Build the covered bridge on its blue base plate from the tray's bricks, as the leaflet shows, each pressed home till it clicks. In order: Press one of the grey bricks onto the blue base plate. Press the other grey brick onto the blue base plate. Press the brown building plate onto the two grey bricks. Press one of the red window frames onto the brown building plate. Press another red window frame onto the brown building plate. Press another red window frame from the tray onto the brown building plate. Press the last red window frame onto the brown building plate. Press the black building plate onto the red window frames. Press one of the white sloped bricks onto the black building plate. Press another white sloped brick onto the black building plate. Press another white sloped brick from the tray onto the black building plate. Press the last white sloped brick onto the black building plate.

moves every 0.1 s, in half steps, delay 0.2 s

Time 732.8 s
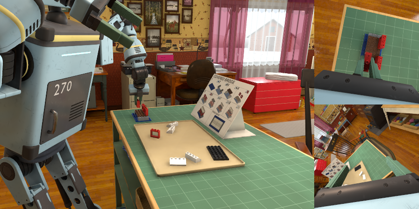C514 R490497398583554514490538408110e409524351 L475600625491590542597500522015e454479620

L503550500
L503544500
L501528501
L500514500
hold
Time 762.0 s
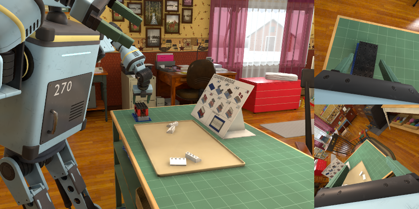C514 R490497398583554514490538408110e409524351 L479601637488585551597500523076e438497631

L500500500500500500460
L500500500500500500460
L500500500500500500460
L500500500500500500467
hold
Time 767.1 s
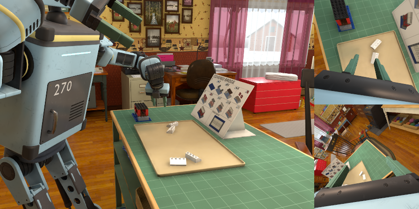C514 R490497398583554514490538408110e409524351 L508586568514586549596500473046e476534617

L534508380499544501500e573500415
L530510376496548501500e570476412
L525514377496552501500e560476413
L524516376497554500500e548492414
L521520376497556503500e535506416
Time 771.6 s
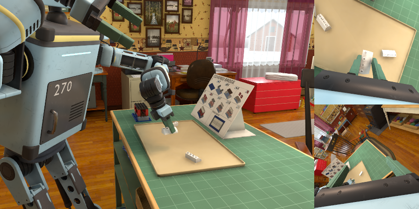C514 R490497398583554514490539408110e409524351 L518598515540589521547499412031e505537577

L466480625501448501500e451482593
L463484625501450501500e440480596
L463486623503452500500e431476593
L463488623501452501500
L463492623500454500500
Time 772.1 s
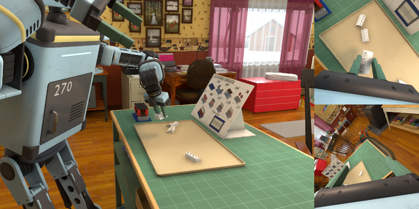C514 R490497398583554514490539408110e409524351 L509592549525589537583500444031e492532603

L463494620500458500500
L463496620501460501500
L465498618501462501500
L465502618500464500500
L465504618500464500500
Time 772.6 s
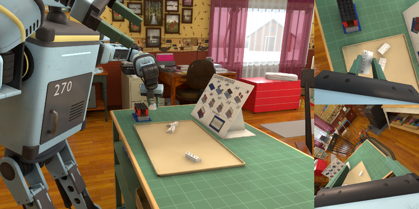C514 R490497398583554514490539408110e409524351 L499590583508589544598500483031e466523625

L465508618500466500500e398468524
L465514616500468500500
L466524611501472499500
L469532603501478499500
L479536573500488500500
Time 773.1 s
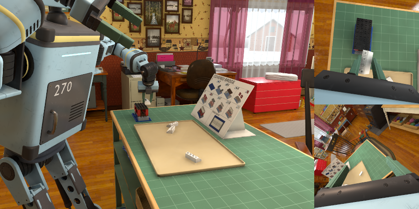C514 R490497398583554514490538408110e409524351 L488593616493589544599500515031e437513634

L490534538
L496522516
hold
hold
hold
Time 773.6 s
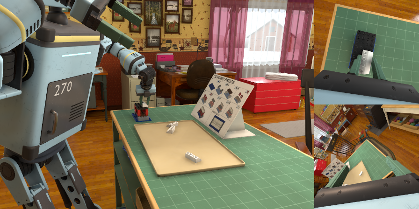C514 R490497398583554514490538408110e409524351 L484601630489589544597500523031e431510634

hold
L503502500500498500500
L503504500
L501506501
L500506500
hold
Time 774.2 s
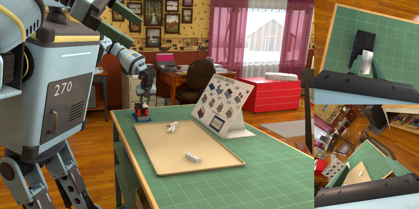C514 R490497398583554514490538408110e409524351 L485601630489589544597500524031e431510634

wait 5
L501500501
hold
L501502501
hold
L500502500
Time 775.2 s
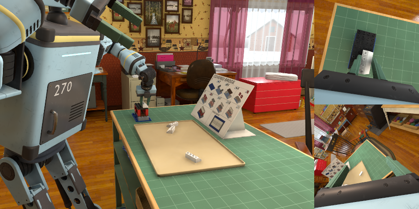C514 R490497398583554514490538408110e409524351 L485602630489589544597500523031e432510634

hold
L499502499
hold
L501502499
hold
L500504500
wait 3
L500508500497500500500
L500512500
hold
L500512500
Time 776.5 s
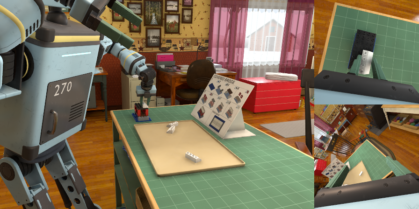C514 R490497398583554514490539408110e409524351 L485602630489589544597500523031e432510634

L500514500497500500500
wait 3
L499516501
L499518501
L500518503497500500500
hold
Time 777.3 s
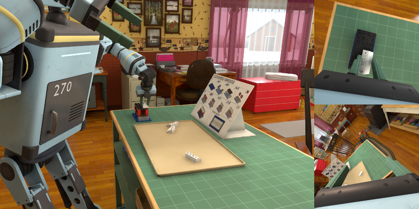C514 R490498398583554514490539408110e409524351 L485602630490590543597500523031e432510634

L500516500
L500518500
L500518503
L500518503
hold
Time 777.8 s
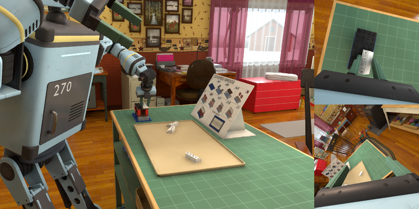C514 R489497398583554514490539408110e409524351 L485603630490590543597500523032e432511634

hold
L500510503
L500502503497500500510
L499500501497500500506
L499498501
hold
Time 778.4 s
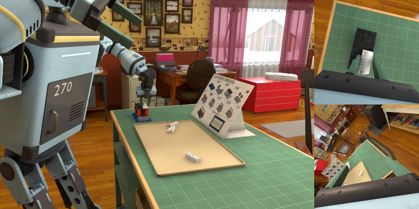C514 R490497398583554514490538408110e410524351 L485603630489590542597501524039e432510634

L500496500
L500478500
L501452499500502500500
L504420493500508500500
L510398485497518500500e453484498
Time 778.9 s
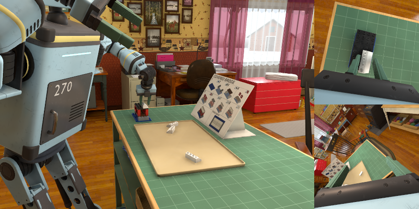C514 R490497398583554514490538408110e409524351 L485599630490590542597500523037e431509634

L520392466494536500500e456490498
L530398448492552500477e470494498
L540414427492560500500
L549434410490560501500
L553454397490560504500
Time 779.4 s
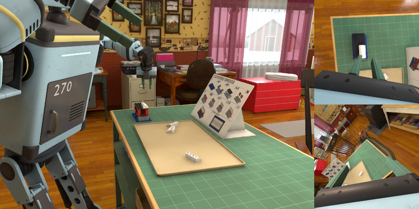C514 R490497398583554514490538408110e409524351 L490572621503592538600500492021e420506633

L556470389490562504500
L555486385493562504500
L552496382491560506500
L551506383491558506500
L551514383493560507500
